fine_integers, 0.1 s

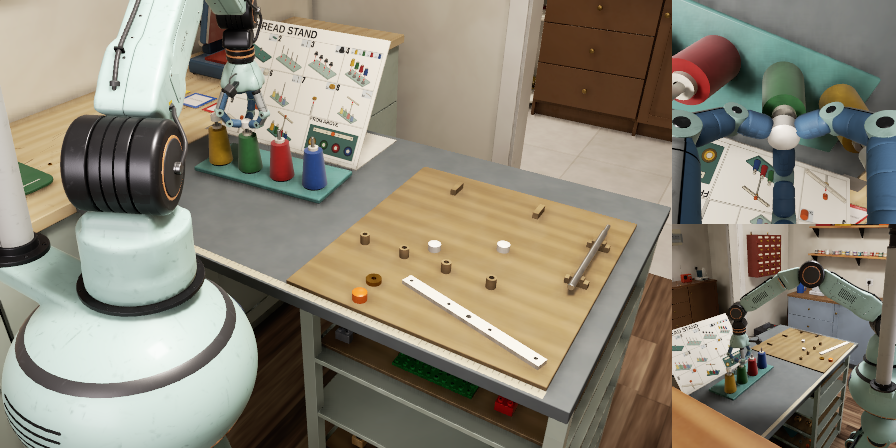R 539 309 122, 0 1 -100, 7 100 1, 18, tips 0 -18 131, 15 9 131, -14 8 131. Base. Camera -457 -629 707, 69 49 -53, 57 -82 -2
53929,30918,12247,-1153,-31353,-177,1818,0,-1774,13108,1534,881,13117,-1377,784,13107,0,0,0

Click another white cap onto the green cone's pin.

53925,30915,11347,-1152,-31325,-143,363,0,-577,12340,-370,-217,11651,329,-216,11732,3,-1,0
